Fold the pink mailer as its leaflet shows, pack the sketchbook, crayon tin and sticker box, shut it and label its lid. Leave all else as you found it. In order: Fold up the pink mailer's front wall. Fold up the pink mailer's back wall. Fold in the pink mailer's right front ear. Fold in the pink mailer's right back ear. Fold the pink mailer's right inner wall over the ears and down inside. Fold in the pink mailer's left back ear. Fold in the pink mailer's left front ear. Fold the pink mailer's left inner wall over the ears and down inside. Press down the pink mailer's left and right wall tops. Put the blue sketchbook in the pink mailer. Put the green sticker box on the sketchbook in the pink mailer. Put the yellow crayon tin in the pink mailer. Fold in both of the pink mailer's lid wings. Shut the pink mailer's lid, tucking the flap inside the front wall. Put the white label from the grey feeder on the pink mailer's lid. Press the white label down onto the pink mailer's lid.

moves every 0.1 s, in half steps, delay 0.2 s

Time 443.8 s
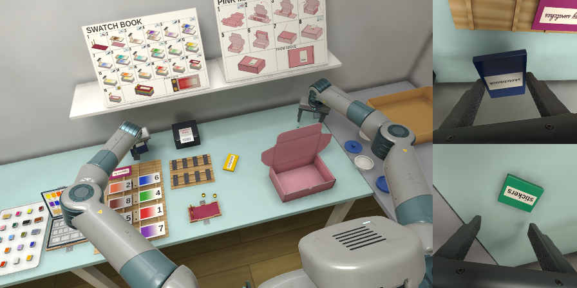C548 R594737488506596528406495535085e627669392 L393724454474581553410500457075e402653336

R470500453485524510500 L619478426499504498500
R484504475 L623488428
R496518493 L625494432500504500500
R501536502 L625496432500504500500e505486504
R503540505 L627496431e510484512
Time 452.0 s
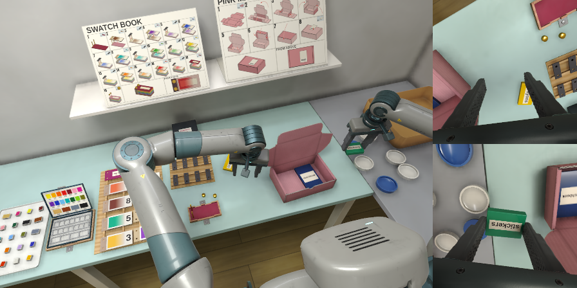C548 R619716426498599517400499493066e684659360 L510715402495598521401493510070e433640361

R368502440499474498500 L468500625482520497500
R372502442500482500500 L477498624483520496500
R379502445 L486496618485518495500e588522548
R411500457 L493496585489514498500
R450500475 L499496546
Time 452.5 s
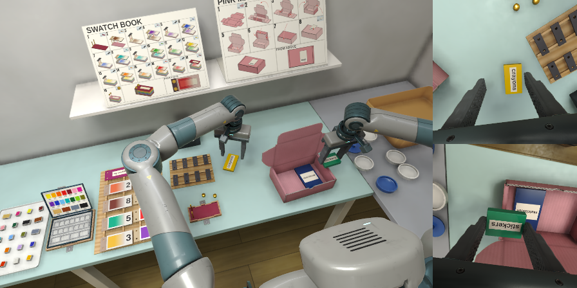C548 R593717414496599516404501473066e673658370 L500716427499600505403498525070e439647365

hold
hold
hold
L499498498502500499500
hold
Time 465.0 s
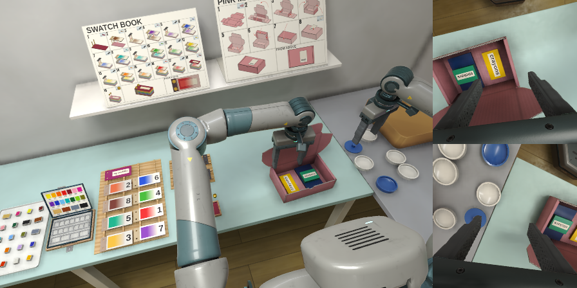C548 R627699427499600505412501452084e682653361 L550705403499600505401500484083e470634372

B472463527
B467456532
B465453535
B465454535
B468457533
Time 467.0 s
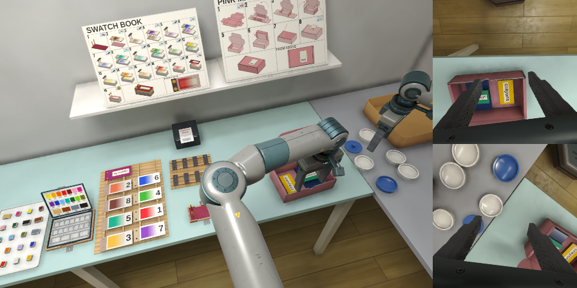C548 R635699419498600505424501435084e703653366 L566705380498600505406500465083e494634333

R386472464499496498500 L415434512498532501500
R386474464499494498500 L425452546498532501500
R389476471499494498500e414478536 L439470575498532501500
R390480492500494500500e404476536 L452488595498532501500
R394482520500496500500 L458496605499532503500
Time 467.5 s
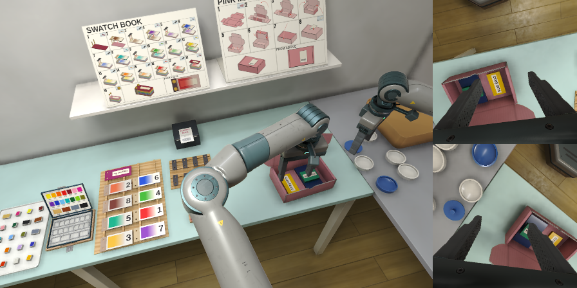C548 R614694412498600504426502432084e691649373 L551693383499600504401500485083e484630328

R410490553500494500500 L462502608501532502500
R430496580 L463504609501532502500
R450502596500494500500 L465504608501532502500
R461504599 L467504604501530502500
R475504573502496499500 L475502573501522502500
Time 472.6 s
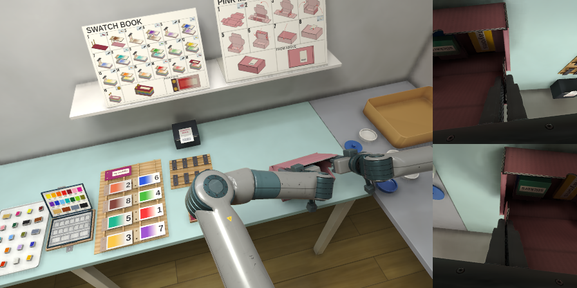C548 R593716417479568570403496474002e692667374 L547716403479568570406504467016e486640332

L495528503540502517500
L495528503541500516500
L499528503541502516500
L499528503541500516500e551562527
L498526501541500516500e579522530
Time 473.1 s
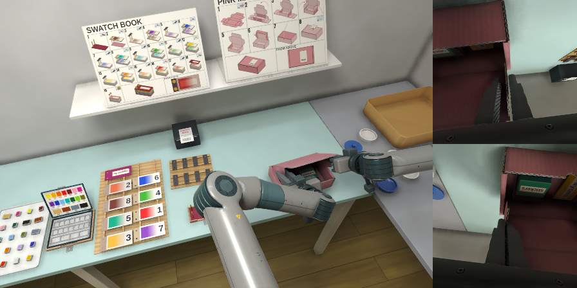C548 R593716417479569570403496474002e692667374 L547721405474547584405502469016e491648336

L499518498529500512500e577498524
L500504500
hold
L496498498
L496498498500500500500
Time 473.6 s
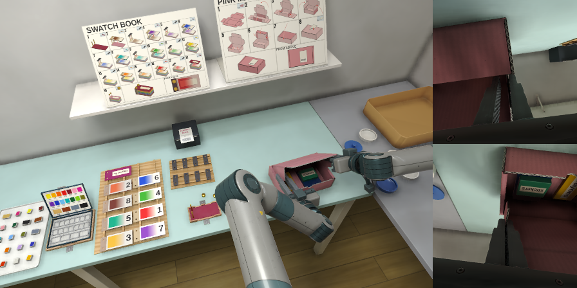C548 R593715417479569570403497474002e691667374 L547726405471522593405500470016e504653341

L498498497500500500484
hold
hold
hold
R497498499501500502514
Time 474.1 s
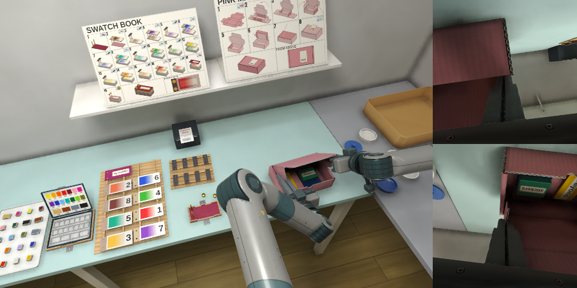C548 R593715417479569570403497475002e691667374 L546726405471522593405500470002e505652341

hold
hold
R498500497
R500498493
R506484480
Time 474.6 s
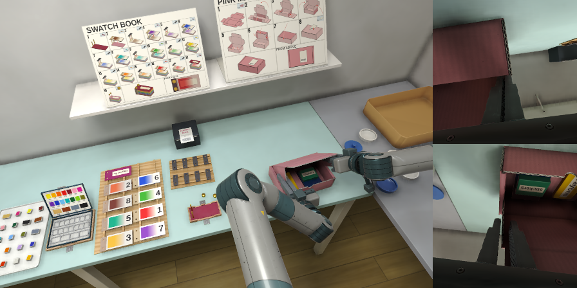C548 R593716418479569570403496474016e691667374 L547726405471523593405500470002e505652341

R512470464498500501500e509478496 Le503504501
R523458454493510507500
R535454454484520515520
R549458469477528520500
R559462488475530521500
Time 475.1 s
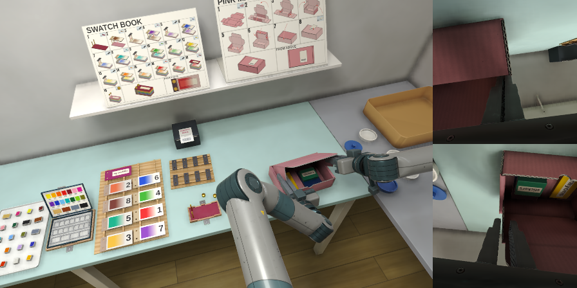C548 R595712413479569569403494476016e693664373 L547726405471523593405500470002e505652341

R558460508475532523500
R546452523476534522500
R525442531475534521500
R505438537477534520500
R482438535477534520500
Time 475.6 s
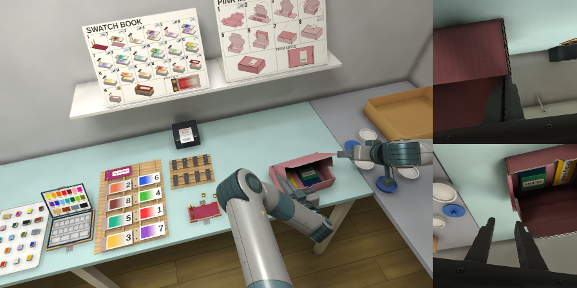C548 R606703411481577561403476500036e702660368 L547726405471523593405500470002e505652341

R465444527476536518500
R447458513478536517500
R432476498478538517500
R425490487479538516500e417482537
R423498480478538514500
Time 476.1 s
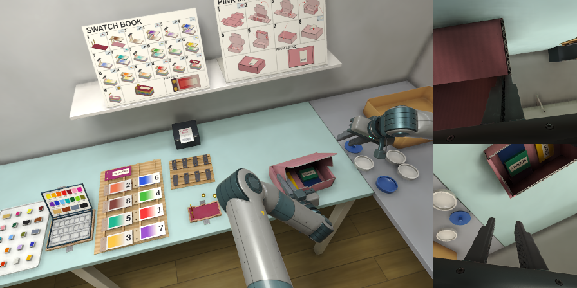C548 R602692418484585551411466530036e694654372 L547726405471523593405500470002e505652341

R424500478480538513500
R423502476480538513500
R423504476480540513500
R424504475479540511500
R425506472480540510500
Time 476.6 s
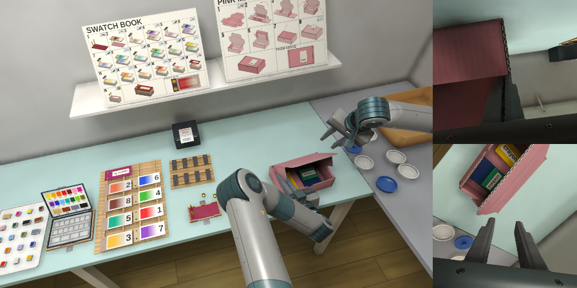C548 R586691415488591540428464559036e676651379 L547726405471523593405500470002e505652341

R427508468480540510500
R428510465481540507500
R431510463481540507500
R430512462483536506500
R433512462486530504500
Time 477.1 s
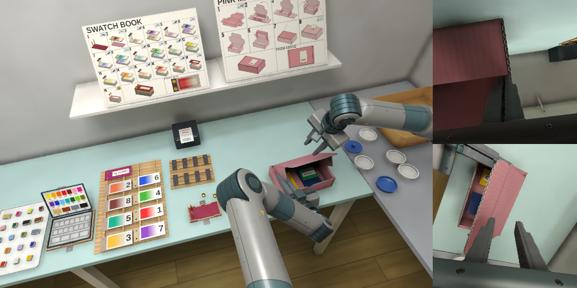C548 R571693410491595529452470583036e658650383 L547726405471523593405500470002e505652341

R454508473492520503500
R476502485
hold
R498498497
hold
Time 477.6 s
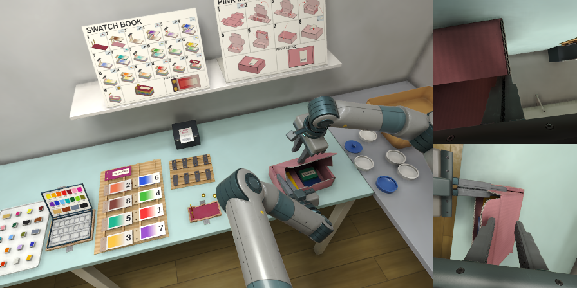C548 R559695404494597522471477593036e645651384 L546726405471523593405500470002e505652341

hold
R506516477
R513532461
R513544461497500499500
R507548474494500499500
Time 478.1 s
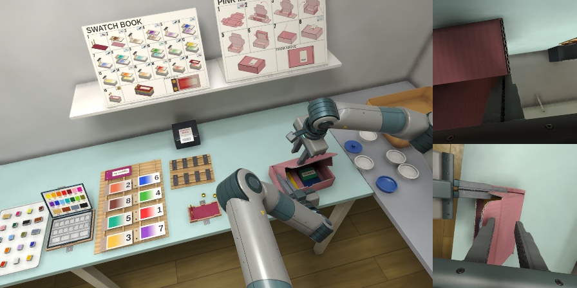C548 R559697402493597522471477593035e645651384 L546726405471522593405500470002e505652341

R500548493491498497500 L498496501
R497548507490498495510
R494544516488498496500
R492540522488500496507
R492534522
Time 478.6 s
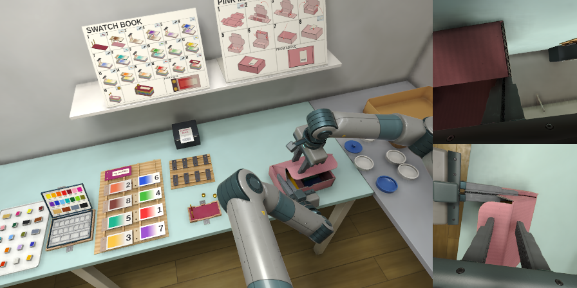C548 R560706400494598518470482594045e647657385 L547727405471522593404500470002e505653341

R493528519494500499500
R496520512497500499497
R497514509
R499508506502500499500
hold
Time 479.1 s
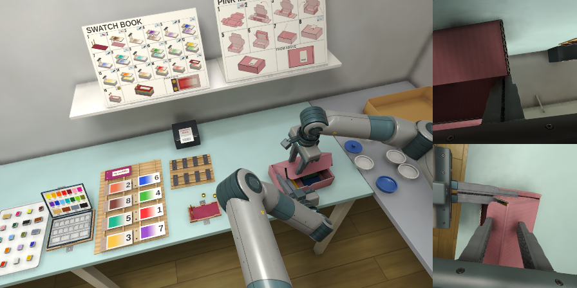C548 R559711403496599511470488595044e644660385 L546726406470523593405500470002e505652341

hold
R498502501503500501494
hold
R500500500
hold
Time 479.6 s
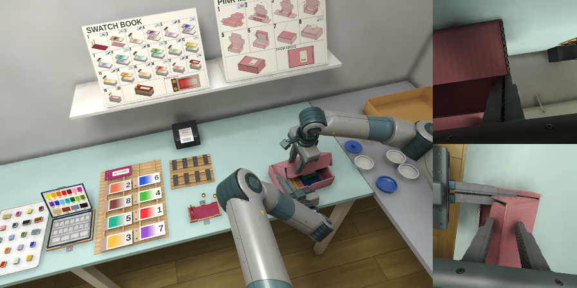C548 R559712404496599511470488595039e644661385 L546726406470523593405500470002e505652341

hold
hold
L502498496502502499514
hold
hold
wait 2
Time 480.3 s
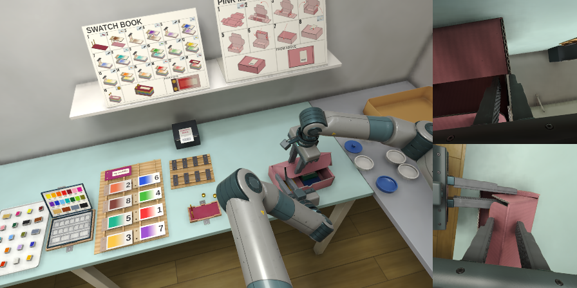C548 R559712404496599512470488594039e644661385 L546726406471523593405500470016e505652341

hold
hold
L508490469
L516484440
L521484415496500498500
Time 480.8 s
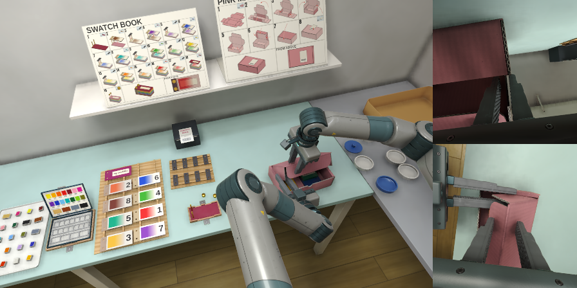C548 R559712404496599512470487594039e644661385 L547726405471523593405500470016e505652341

L514488410491500497500e504482500
L471492426481500493500e463460483
R501502497503500501500 L425492446477500491500
R502512492514500503500 L389494460472502487500
R504524483526500507500 L376494466471502485500
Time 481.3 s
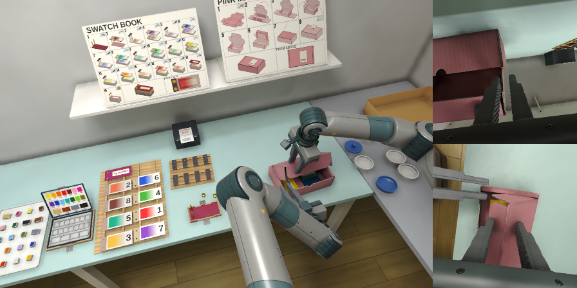C548 R559712404496599512470487594039e644661385 L547724390472530591404501471016e505649340

R506532480535500511500 L374492467471502485500
R506536477539500513500 L377492472470502486500
R506538480542500513500 L394484490466502488500e370442386
R504540481542500513500e523528499 L412474511460500490534e390452392
R504540483540500515500 L427464528456498490500e414464408
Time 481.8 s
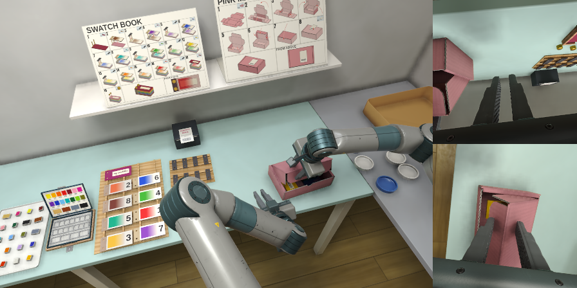C548 R560717401490594533472466590039e650664385 L521723383478551583404504472016e475635324

R503536486537498514500 L433460533453498490500e444460424
R502526489525498510500 L437460536453498490500e469458444
L443460534457500489500e480474461
L460470523470500491500e487490480
Le492502491
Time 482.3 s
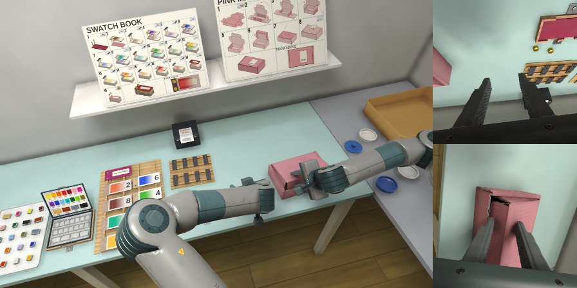C548 R560725398482581556475442577039e654670385 L506717389480574564405501470050e457625305

hold
hold
R502500499
hold
hold
hold
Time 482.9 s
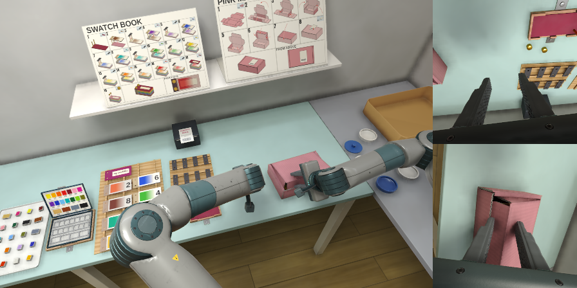C548 R560725398482580557476440577039e654671385 L501713392484583554405501470050e455623302

L503498498
L504498500
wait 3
R502500496493500497500
R504500495484500494508
R503500493478500492500
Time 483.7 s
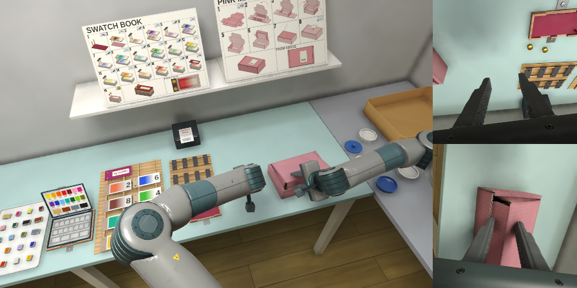C548 R560725398481580557476440576039e654671385 L501713392484583554405501470050e456623302

R503500491476500492500
R505502485470500491500 L501498497
R508508478464500488515
R509518473458500487500
R507522474455500486510
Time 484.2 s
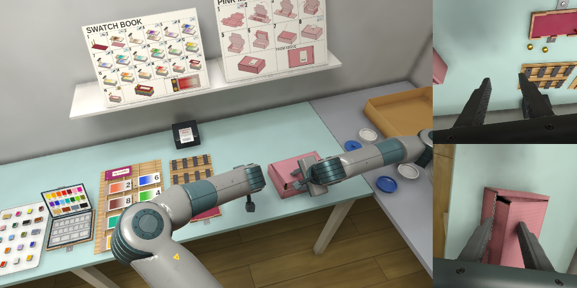C548 R561726397486589544473454584047e653669385 L501713392484583554405501470050e456623302

R505526478458500487500
R505526485464500488500
R503526491473500491500
R502524496481500493500
hold
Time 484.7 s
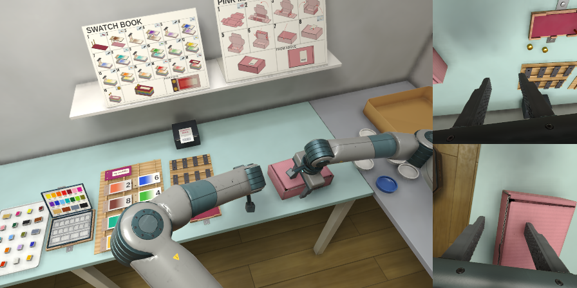C548 R562730393495599515470484594072e650670385 L501713392484583554405501470050e456623302

R502512499494500499503
hold
hold
R502512499
hold
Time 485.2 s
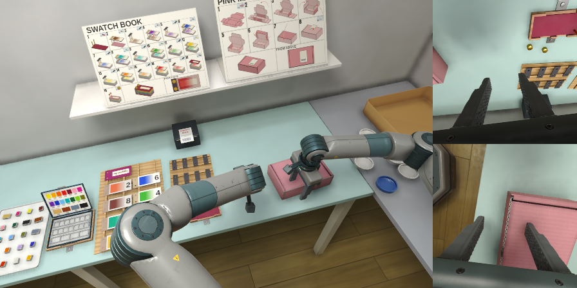C548 R562732392497600508469492595075e649672385 L501713392484583554405501470050e456623302

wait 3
R503492493497484499500 L484500515505488492500
R506472491496468500500 L468500532509476485500
R510452494496456500500 L454502544512466478500
R516440499497454502500 L451498546515464476500
R527446509497452502500 L450498544517464475500
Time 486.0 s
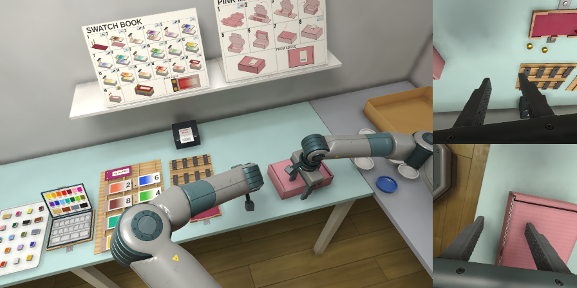C548 R563731392497600507462493592075e649671385 L499714394484582554407505465050e455625302

R536454519499452503500 L451498546517464475500
R542464528499452503500 L449502547514464474500
R545470533500452504500 L450500549514466474484e488534503
R546474535500452504500 L449500547516466473500e491532504
R547476536500452504500 L449500547517466475500
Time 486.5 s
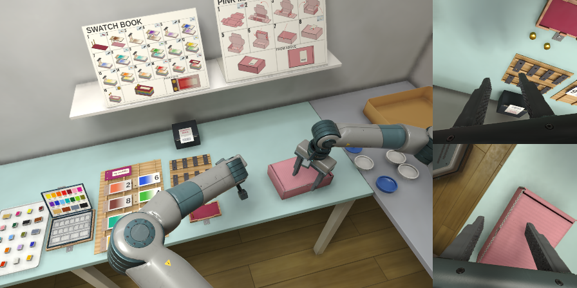C548 R568721394493600503433493574075e656666385 L488714405484580558422526443050e450633301

R547478536500452504500 L451500546516466473500
R545478537500452504485 L449500547516466473500
R545480537502452506500 L449500547516466473500
R545480537502452506500 L449500547516466473500
R547480536503452505500 L452498547517466470500
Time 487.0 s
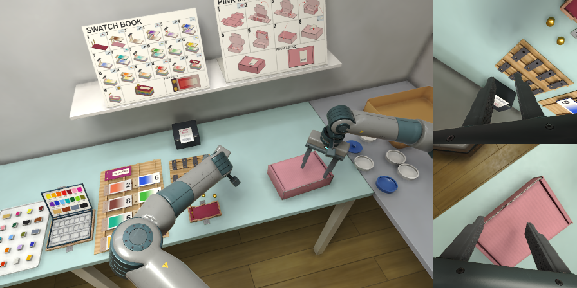C548 R578716402489599500412490545073e667665383 L478714415484576563446546430034e448640301

R547478536503454505500 L451500546517468470500
R547478536503454505500 L449500547517468470500
R545478537504452507500 L448500545515468471500
R545478537504452507500 L449498547517468470500
R544478536504452507500 L451500546516468469500e511530521
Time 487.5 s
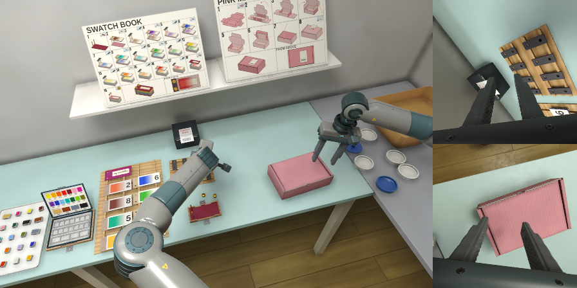C548 R588712411485599497402485512060e674665381 L467715426484573567476563426034e447647303

R547478536504454507500 L451500546516468469500
R543480534505456508500 L454500544515470471500
R531486523504468507500 L467498531511480481500
R516492511 L484498515
hold
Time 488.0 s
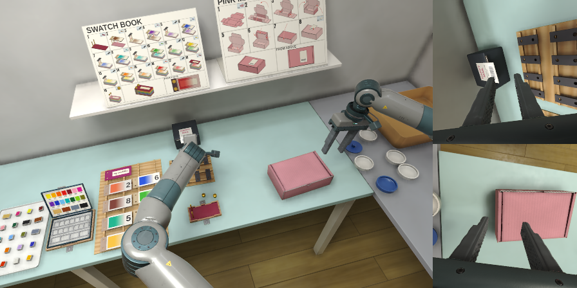C548 R597707419481598494405480477060e680664379 L456715436484569570509572431034e449653306

hold
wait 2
R499498498
L498502501
L495524522504500500500
L488548548510498501500
